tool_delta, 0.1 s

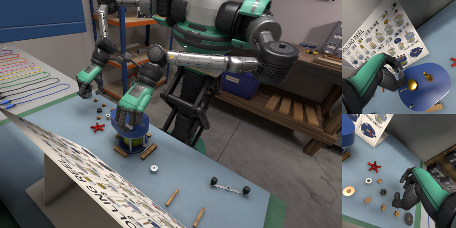R -285 432 634, -1 100 0, -57 -1 -82, 19, tips 17 24 106, 17 71 107, 7 43 74, -10 40 66, -21 39 59. L -86 372 417, -1 100 -2, 51 3 86, 27, tips 15 -26 124, 24 -68 125, 6 -67 125, -10 -40 66, -21 -39 60. Base. Camera 525, 8 60 79, 99 -12 0

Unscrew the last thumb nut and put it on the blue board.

R500500500500500500499t500501501i500500500m500500500r500500500l500500500 L500500503500500500492t500495500i500504500m500503500r500500500l500500501 B500500500
